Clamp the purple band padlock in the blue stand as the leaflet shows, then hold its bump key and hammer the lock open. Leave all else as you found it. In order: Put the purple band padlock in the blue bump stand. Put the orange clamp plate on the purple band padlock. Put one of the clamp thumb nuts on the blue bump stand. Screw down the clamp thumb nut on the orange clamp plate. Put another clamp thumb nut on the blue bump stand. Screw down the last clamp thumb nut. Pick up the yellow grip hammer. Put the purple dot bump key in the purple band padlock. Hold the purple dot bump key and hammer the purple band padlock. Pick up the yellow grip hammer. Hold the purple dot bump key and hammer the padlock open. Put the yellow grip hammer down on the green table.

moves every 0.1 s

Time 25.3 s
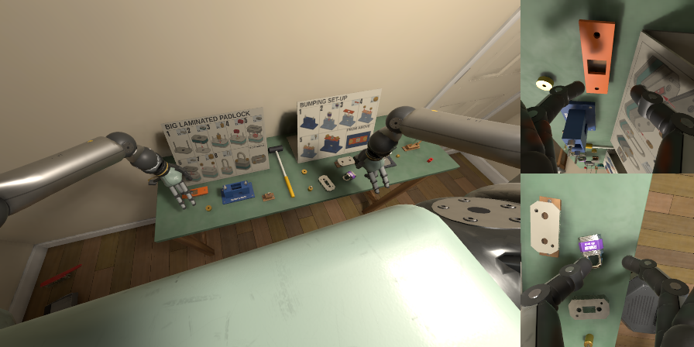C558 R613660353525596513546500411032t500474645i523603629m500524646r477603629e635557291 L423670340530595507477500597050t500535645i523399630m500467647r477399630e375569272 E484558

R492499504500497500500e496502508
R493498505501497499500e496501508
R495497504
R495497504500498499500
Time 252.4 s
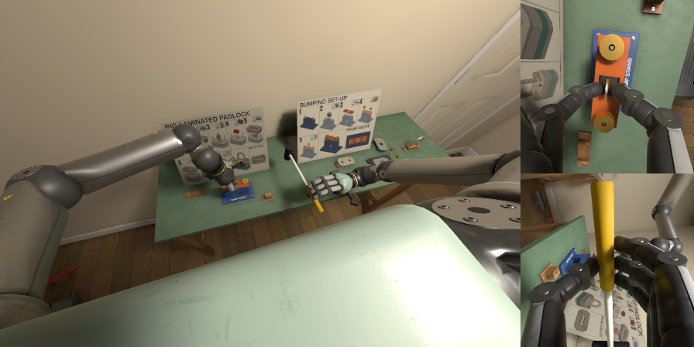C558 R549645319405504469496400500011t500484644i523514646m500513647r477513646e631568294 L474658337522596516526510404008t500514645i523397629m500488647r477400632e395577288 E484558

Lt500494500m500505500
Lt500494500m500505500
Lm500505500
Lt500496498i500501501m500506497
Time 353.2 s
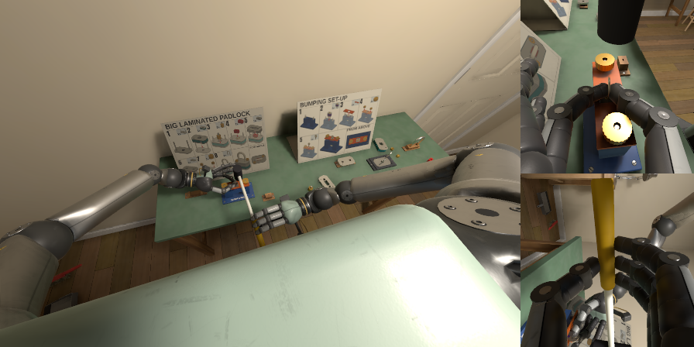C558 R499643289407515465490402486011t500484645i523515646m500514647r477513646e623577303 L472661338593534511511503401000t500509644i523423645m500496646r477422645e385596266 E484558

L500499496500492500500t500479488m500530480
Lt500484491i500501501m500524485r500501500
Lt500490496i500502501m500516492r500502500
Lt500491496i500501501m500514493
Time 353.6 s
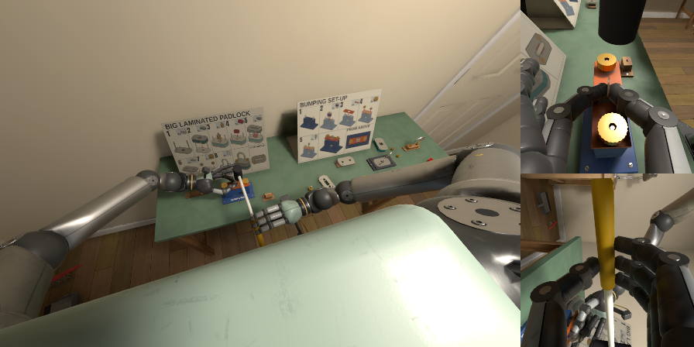C558 R499643289407515465490402486011t500484645i523515646m500514647r477513646e623577303 L472661338593534516516503401000t500509644i523424646m500495646r477424646e383598261 E484558

hold
Li500499500r500499500
hold
L500499498
hold
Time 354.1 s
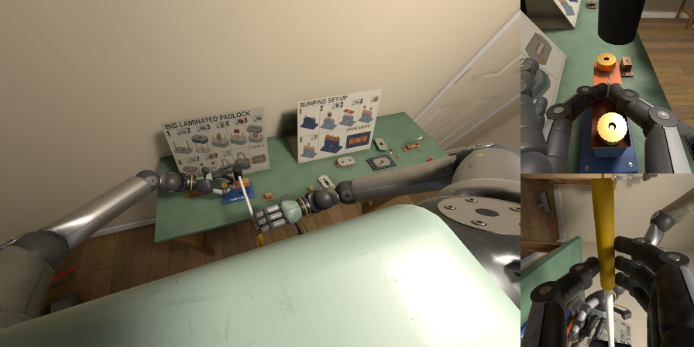C558 R499643289407515465490402486011t500484645i523515646m500514647r477513646e623577303 L472661338593534516516503401000t500509644i523423646m500495646r477423645e383598261 E484558

hold
L501499497500497500500e497500495
L501499497500494500500e495502489
L500499497t500490495m500517491
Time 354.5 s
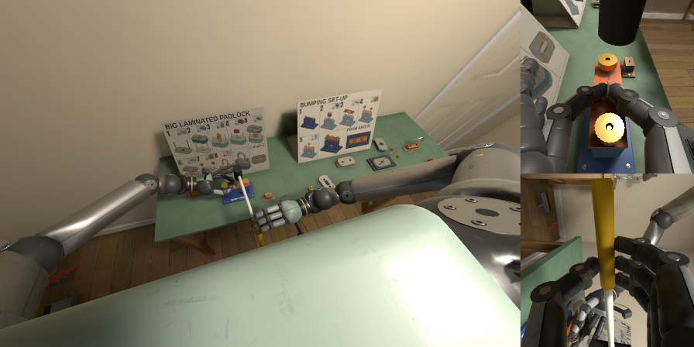C558 R499643289407515465490402486011t500484645i523515646m500514647r477513646e623577303 L472661337592534520521503402000t500509644i523423646m500495646r477423645e382598258 E484558

Lt500487494m500520489r500499500
Lt500485493m500524487
Lt500483491m500526484
Lt500486493m500524487r500501500
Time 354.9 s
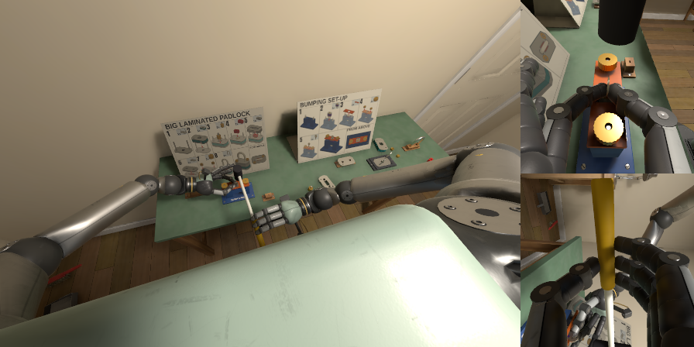C558 R499643289407515465490402486011t500484645i523515646m500514647r477513646e623577303 L472661337592534521521503402000t500508644i523423646m500495646r477422645e382598258 E484558

L500499498501499500500t500492496i500501500m500515492
L500499498501497500500
L500499498500495500500t500491495m500517491
L500499498t500491496i500499500m500516492
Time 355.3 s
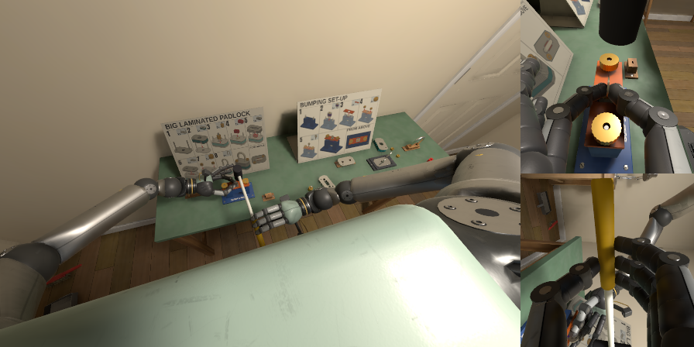C558 R499643289407515465490402486011t500484645i523515646m500514647r477513646e623577303 L472661337590534525526504403000t500509644i523424646m500494646r477423645e381599255 E484558

L500499498t500490495m500517491
Lt500488494m500521489
Lt500486493m500524487
L500499498500499500500t500491496i500501500m500517492
L500499498500497500500m500515492
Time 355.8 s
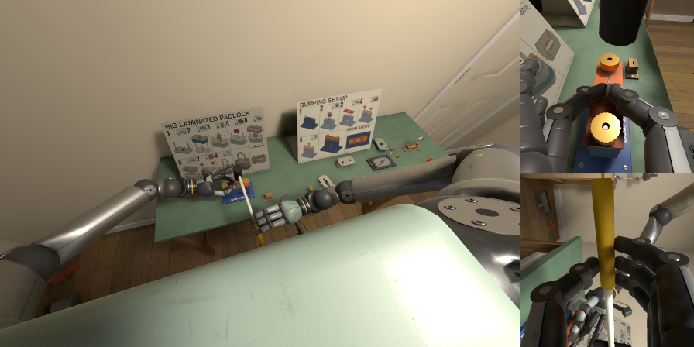C558 R499643289407515465490402486011t500484645i523515646m500514647r477513646e623577303 L472661337590534526527503404000t500509644i523423646m500494647r477423645e381599254 E484558

L500499497500495500500t500489495m500519490
L500499497500496500500t500490495m500518491
Lt500489495m500519490
Lt500487494i500499500m500522488
Lt500485492m500525485
R501499499 Lt500482490m500530481
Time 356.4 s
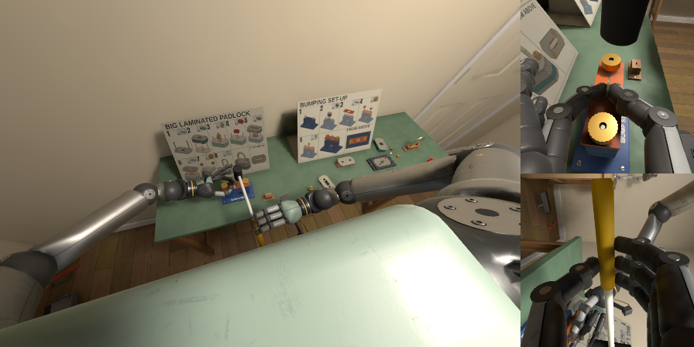C558 R499643289407515465490402486011t500484645i523515646m500514647r477513646e623577303 L472661337589534530531503405000t500508644i523423646m500494646r477423645e380600251 E484558

R509499501 Lt500484492m500527484
R519499503e507489496 Lt500483490m500530481
R528499506 Lt500481489m500532479
R534499508
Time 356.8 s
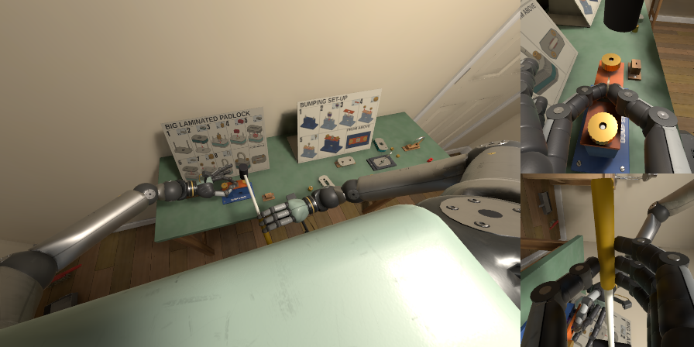C558 R507643291407515466490402486011t500484645i523515646m500514647r477513646e626573301 L472661337589534530531503405000t500508644i523422646m500495646r477423645e380600251 E484558

R539502512500500500500
R542505517
R543508522499500499500
R542509524
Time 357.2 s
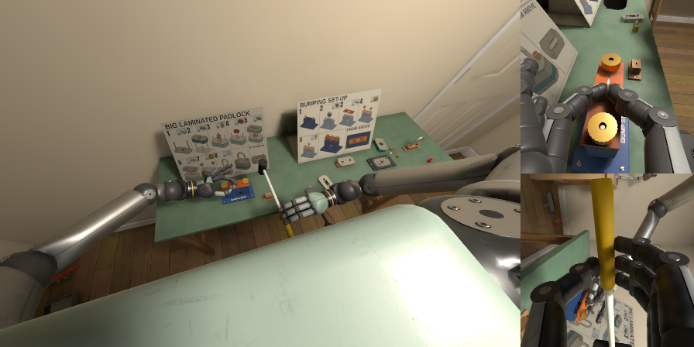C558 R525645299407515466489401487011t500484645i523515646m500514647r477513646e631566295 L472661337589534530531503405000t500508644i523422646m500495646r477423645e380600251 E484558

R541510525499499499500
R541511525498500499500
R540511525498500499500
R539512525498500499500 Lt500483491m500530481
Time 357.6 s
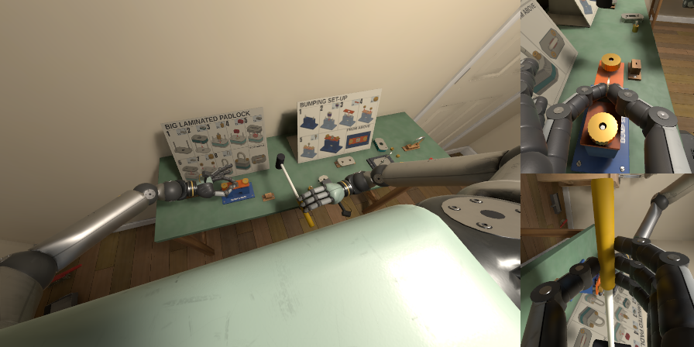C558 R543650310408516465487401491011t500484645i523515646m500514647r477513646e632565295 L472661337589534530531503405000t500508643i523422646m500495646r477423645e380600251 E484558

R532512532497501499500 Lt500486493m500525485
R522512539494502498500 Lt500484492m500528483
R507511543491504497500 Lt500482490m500531480
R496511545490505496500 Lt500481489m500533478
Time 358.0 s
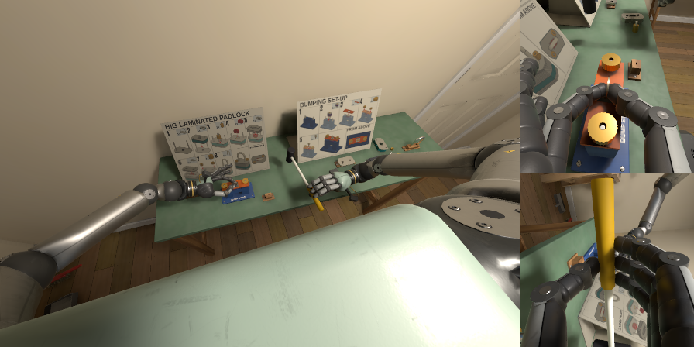C558 R553656327407515467484401501011t500484645i523515646m500514647r477513646e627571300 L472661337589534530531503405000t500508644i523422646m500495646r477423645e380600251 E484558

R491513539492504492500 Lt500483491m500530481
R490515531496502488500 Lt500486493m500525485
R490514516502500484500 Lt500487493m500524486
R491513503507498482500e497480513 Lt500493497i500501500m500516492r500501500
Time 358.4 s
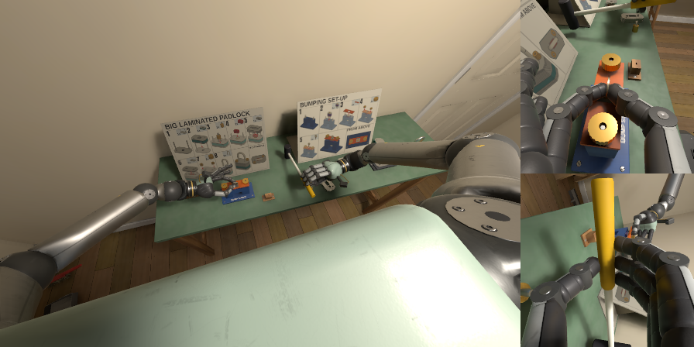C558 R550663341409528468468406508011t500484645i523515646m500514647r477513646e620574308 L472661337589534530531503405000t500508644i523422646m500494646r477423645e380600251 E484558

R493510496510497482500
R492508495512497482500t500523489m500485494r500490497 L500499498r500499500
R493508495511497482500 Lt500490495i500499499m500520490
R493509495511498482500 Lt500487494m500523487
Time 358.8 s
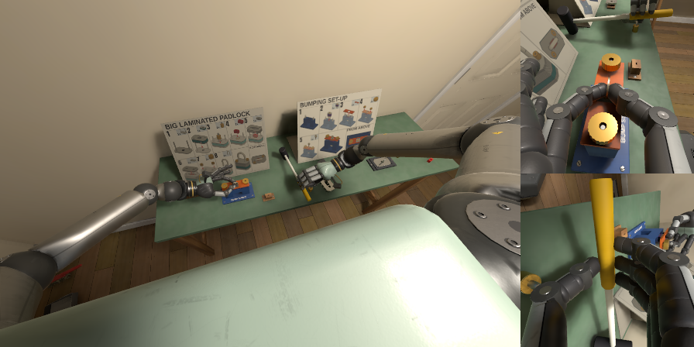C558 R547668340422556471444418493011t500484645i523514645m500514647r477514647e622565310 L472661337589534530531503405000t500508644i523424646m500494647r477422645e380600251 E484558

R492509495511498482500 Lt500485493m500526485
R492509496511499482500 Lt500483491m500529482
R492509496511499482500 Lt500482490m500532480
R491509496510499481500i500490497r500488495 Lt500481489m500533478
